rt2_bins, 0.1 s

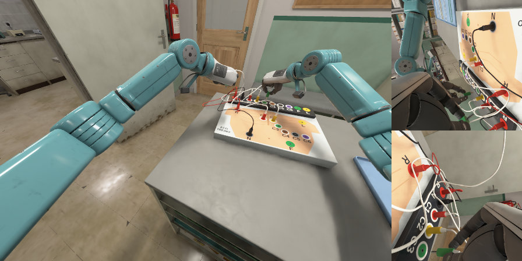R 765 -338 109, 45 -31 -84, 66 75 7, 1, tips 15 35 124, 16 58 126, 6 45 63. L 696 -119 178, 78 -29 -56, 35 94 0, 0, tips 15 -37 124, 16 -58 126, 7 -45 63. Base. Head 0 43. Camera 202 0 389, 73 0 -68, 0 -100 0

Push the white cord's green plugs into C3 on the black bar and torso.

0 128 128 125 128 128 128 255 128 128 128 128 128 128 128 128 128 128 128 128 128 128 128 253 128 128 128 128 128 128 128 128 128 128 128 128 128 128
